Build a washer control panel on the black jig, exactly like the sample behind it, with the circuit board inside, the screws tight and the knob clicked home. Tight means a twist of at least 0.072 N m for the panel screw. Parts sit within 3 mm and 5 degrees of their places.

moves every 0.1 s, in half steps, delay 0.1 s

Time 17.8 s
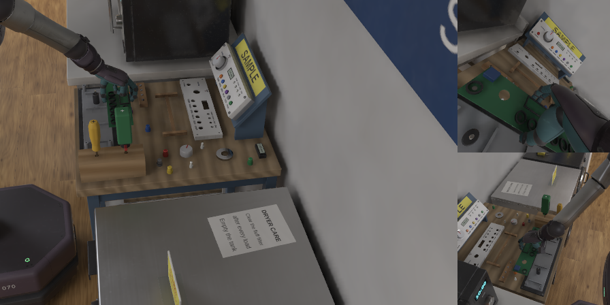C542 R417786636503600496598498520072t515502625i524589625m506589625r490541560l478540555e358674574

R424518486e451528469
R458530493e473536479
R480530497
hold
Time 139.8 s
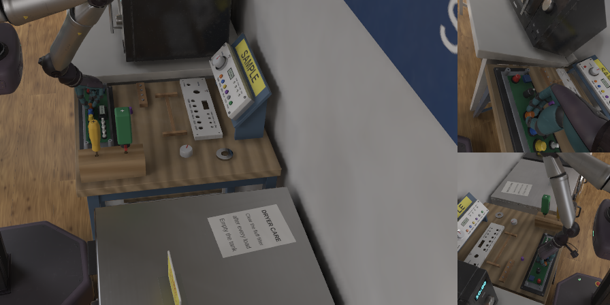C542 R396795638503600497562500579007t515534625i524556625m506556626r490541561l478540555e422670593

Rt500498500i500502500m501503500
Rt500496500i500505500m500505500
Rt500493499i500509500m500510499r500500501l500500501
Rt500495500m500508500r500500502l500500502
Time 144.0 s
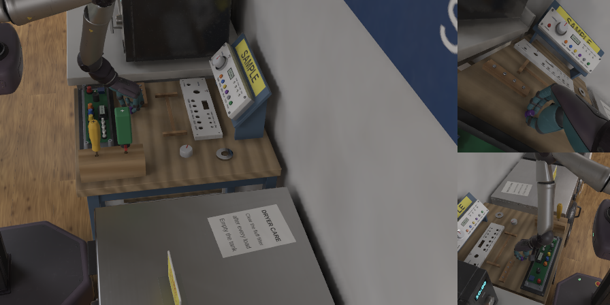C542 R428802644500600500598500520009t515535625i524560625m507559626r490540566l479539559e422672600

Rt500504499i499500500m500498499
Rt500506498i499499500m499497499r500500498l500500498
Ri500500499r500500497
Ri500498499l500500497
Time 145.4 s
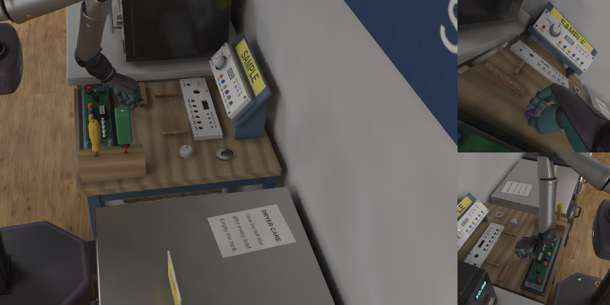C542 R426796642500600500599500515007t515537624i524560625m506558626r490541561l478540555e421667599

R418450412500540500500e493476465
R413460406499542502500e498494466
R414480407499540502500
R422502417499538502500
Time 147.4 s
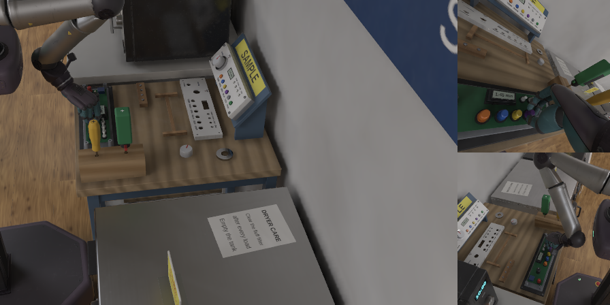C542 R400795615505600494595494469007t515537624i524560625m506558626r490541561l478540555e424681598

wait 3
Rt500503499
Rt500501500i500499500m500499500
Rt500499500i500501500m500501500
Rt500497500i500504500m500504500
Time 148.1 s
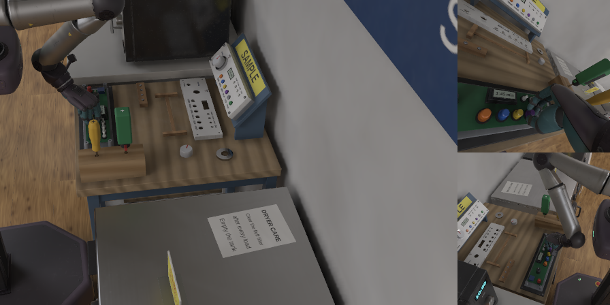C542 R400795615505600494595494469008t515536625i524560625m506558626r490541561l478540555e424682599

Rt500495500i500506500m500506500
Rt500493500i500507500m500507500r500500502l500500502
Ri500502500r500499503
Rm500502500l500500503
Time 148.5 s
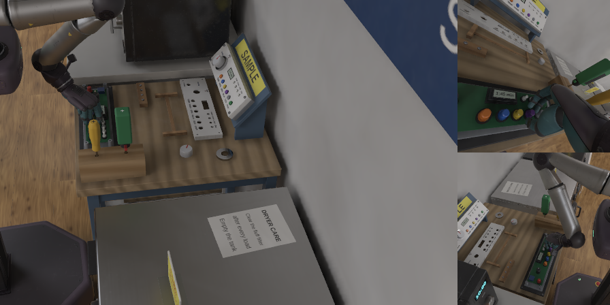C542 R400795615505600494595494469020t515531625i524566625m506564626r490541562l478540556e424682599

R498498499t500499500r500500502
R498490499m500499499r500500502e501492491
R498480499l500500501
R499472497500498500500r500500502
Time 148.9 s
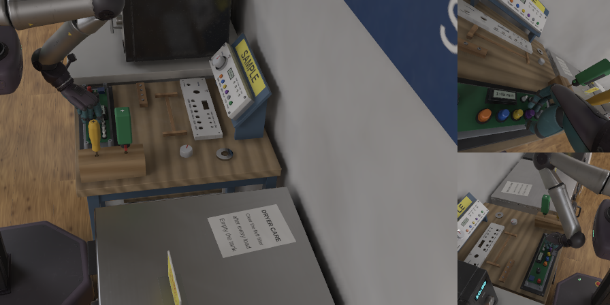C542 R400795615505600494595494469021t515529625i524565625m506565625r491540565l478540558e424682598

R503468499t500495500i500505500m501506500l501499502
R515470507502496501500t500483500i500517500m501518500
R531472515502494501500t500472500i500528500m500526501
R550478522502490501500t501468499i499532500m500532501
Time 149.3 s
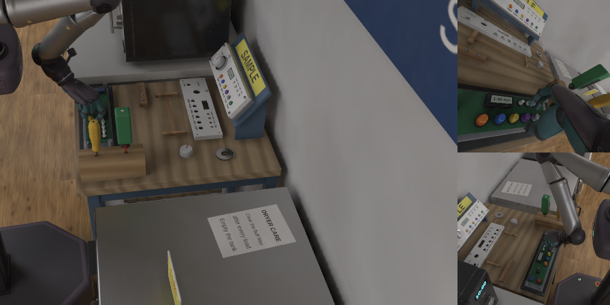C542 R402790616505600495595494470041t515519625i524575626m507576625r491540566l479539560e423676597

R565484528502488501500t501476499m500525500e484446476
R576488533502486501500t500485498m500515499
R579492535502486501500t500494499i500504499
R581496536502484501500
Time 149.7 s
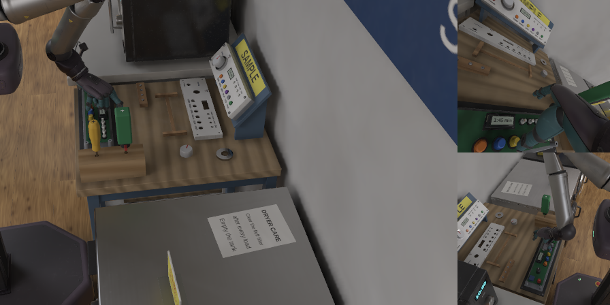C542 R413787621504600495597495477096t515490624i523603625m506605626r491540566l479539560e421666593

R583500537502484501500
R583502537502484501500e494484491
R581502536502486501500
R581504536502486501500
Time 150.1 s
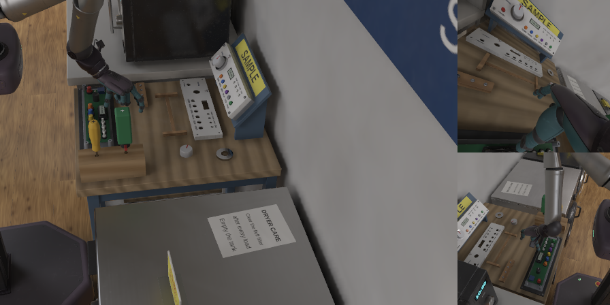C542 R428787628503600496599496486096t515489623i524605625m506605625r491540566l479539560e419661592

R581504536503486499500
R581506536503486499500
R580506538502486501500e503508502
R581508536502486501500e505510503
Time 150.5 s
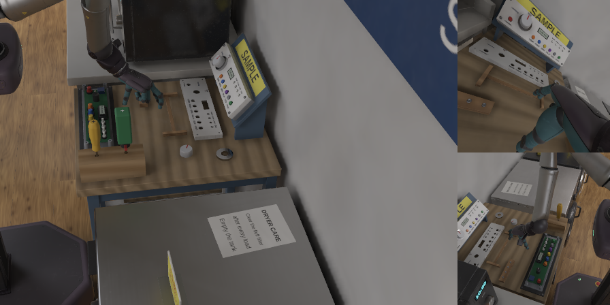C542 R442789634503600497600497494096t515489623i524605625m506605625r491540566l479539560e418660592

R581510536502484501500
R579512535502484501500
R579512535502486501500
R581512536502486501500
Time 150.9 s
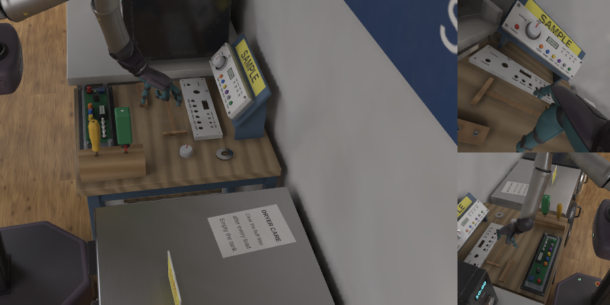C542 R456791641502600498600498504096t515489623i524605625m506605625r491540566l479539560e419663594

R580512538502486501500
R579516535502486501500e511534521
R578516537503486499500e510536522
R573518531503486499500e510542525
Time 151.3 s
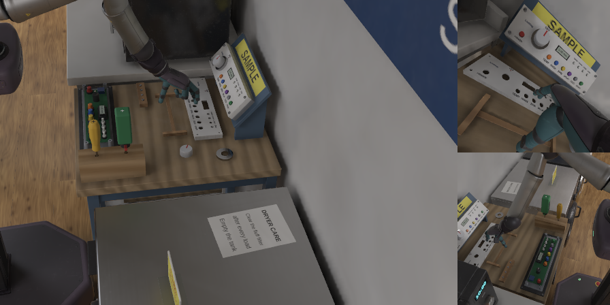C542 R471794647501600499599500512096t515489623i524605625m506605625r491540566l479539560e421667599

R565520528502488501500e507538530
R547520522502490501500e506534525
R532518513
R516512508501496498500
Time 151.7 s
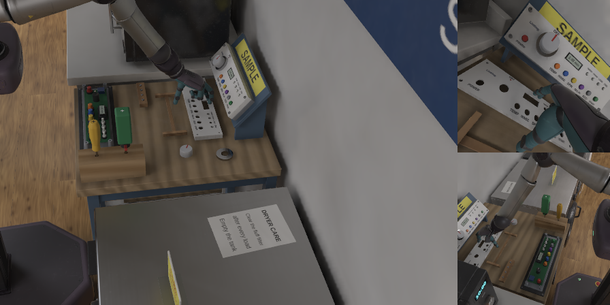C542 R481798652499600500598501519096t515489623i524605625m506605625r491540566l479539560e422673603

R506504501
hold
hold
hold
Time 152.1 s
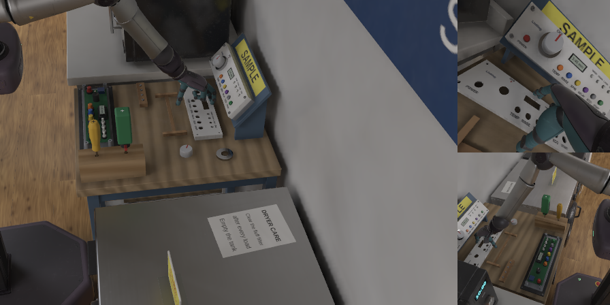C542 R483799653500600500598500520096t515489623i524605625m506605625r491540566l479539560e422675605

hold
R498498496
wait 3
R510502499
R520506503
R523512505
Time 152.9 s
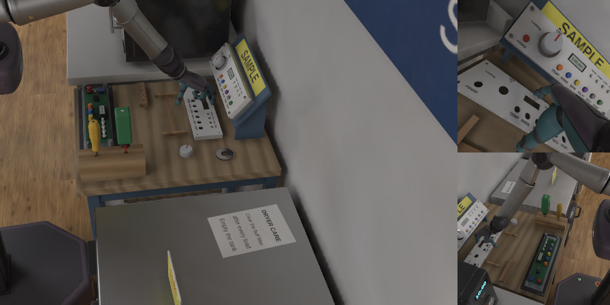C542 R483799653500600500598500520096t515489623i524605625m506605625r491540566l479539560e422675604

R518516504
R511520502
R506522499
hold
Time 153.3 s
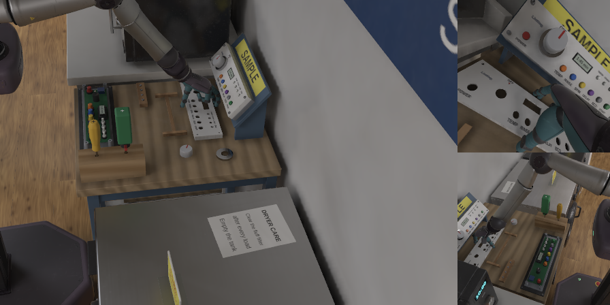C542 R487802654500600500598500520096t515489623i524605625m506605625r491540566l479539560e423679607

hold
hold
Rt500509501i500495501m500495500
Ri500495501
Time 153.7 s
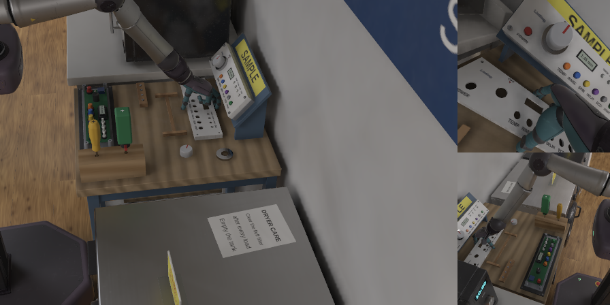C542 R487803654500600500598500520096t515489623i524605625m506605625r491540566l479539560e423681607

R498500499
Rt500501500i500503499m500495500
Rm500495500
Rm500495500
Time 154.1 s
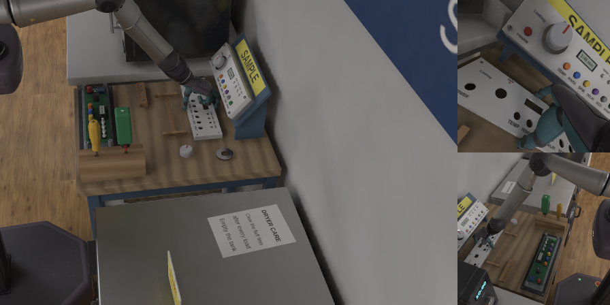C542 R487804654500600500598500520092t515493624i523601626m506599625r491540566l479539560e423681607

Rt500505501m500499500
Rt500510502i501500500m500498500r499500499l500500499
Rt500513502i500498501m500497500r500500497l500500497
Rm500496500
R499498497i500497501m500495501r500500497
Rt500509501m500494500r500500497l501500497
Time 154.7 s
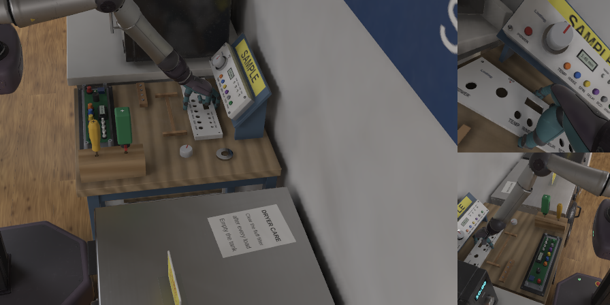C542 R487804654500600500598500520089t515496624i523602626m506599625r490540564l479539557e423681607

hold
Rr500500497
Rr500500497l500500498
R495492497
R492478497r500501497l500500498
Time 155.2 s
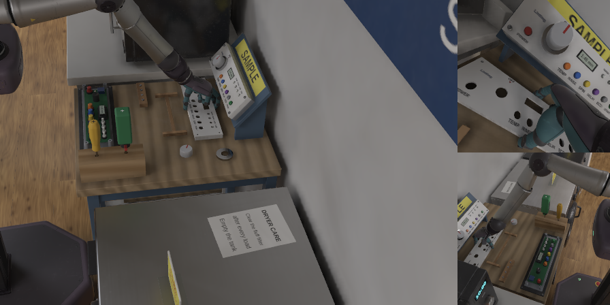C542 R487804654500600500598500520089t515496624i524601626m506599625r491540560l479539554e423681607

R475466491
R447456483
R414454475r499501499l500501499
R391454470e490438444
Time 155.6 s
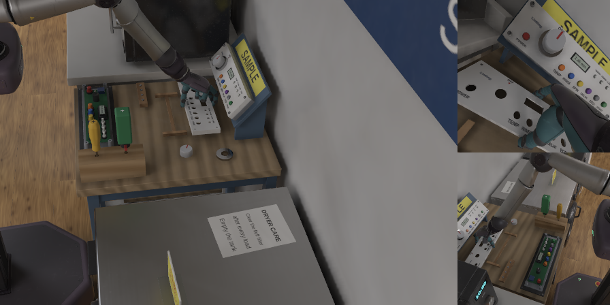C542 R484799653500600500598500520089t515496624i524601626m506599625r491541557l479539552e422676605

R380456466e489444439
R374460464i499497501r500501499l500501499e486450442
R371464465e486454451
R369466464e484460457
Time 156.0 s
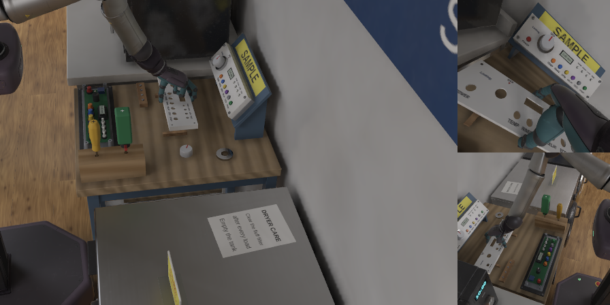C542 R464792647501600500598499520089t515496624i524601626m506599625r490542557l478541552e420665595

R368468463e484464464
R368470463e486470470
R368474463e489478477
R369478464e493486481
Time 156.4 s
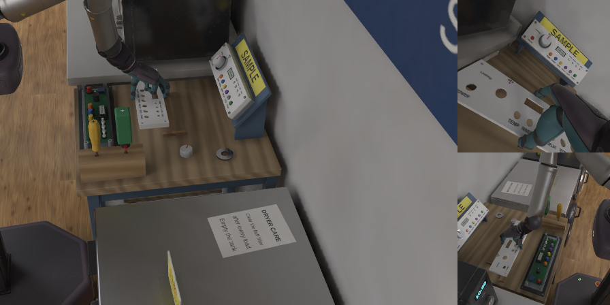C542 R442786641501600500598499520089t515496624i523601626m506599625r490542556l478541551e418659588

R368480463e497496489
R368484463e504508498
R374492464e511524505
R388506468e520546510
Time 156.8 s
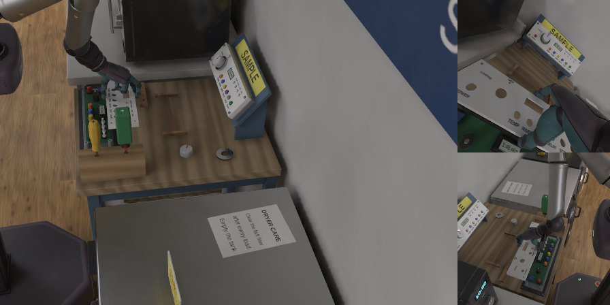C542 R419783635501600500598499520089t515496624i523601626m506599625r490542556l478541551e417658585

R413520477
R447532486
R474540493
R490544496
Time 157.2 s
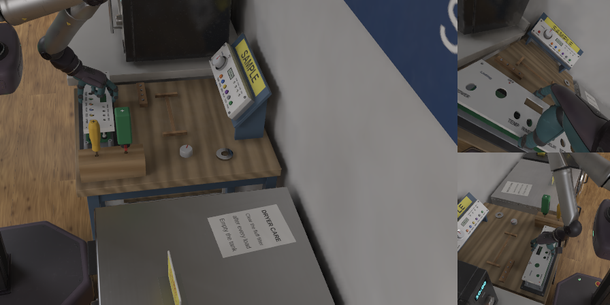C542 R403785631501600500598499520089t515496624i523601626m506599625r490542556l478541551e421667588

R497536498
hold
hold
hold
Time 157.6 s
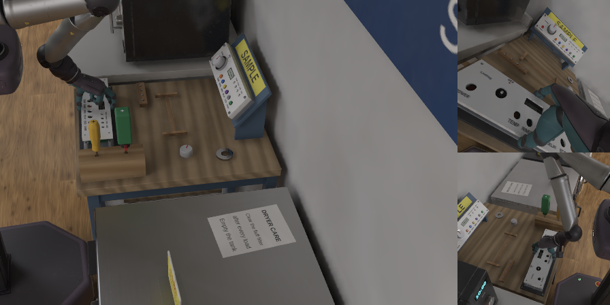C542 R402792631500600500598500520089t515496624i523601626m506599625r490542556l478541551e423674589

hold
R499504497504500500500
R499508497506500501500
R499512497506500501500
R499514497
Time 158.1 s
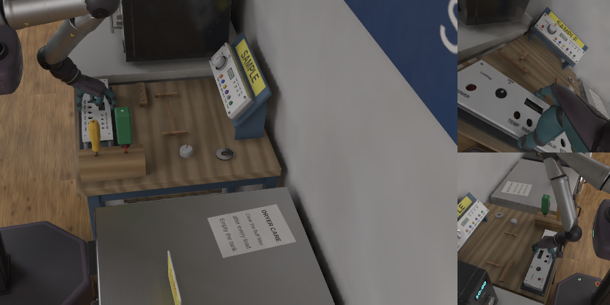C542 R402793631500600502598500520089t515496624i523601626m506599625r490542556l478541551e423676588

R498516499
R498518499
R498512499
hold
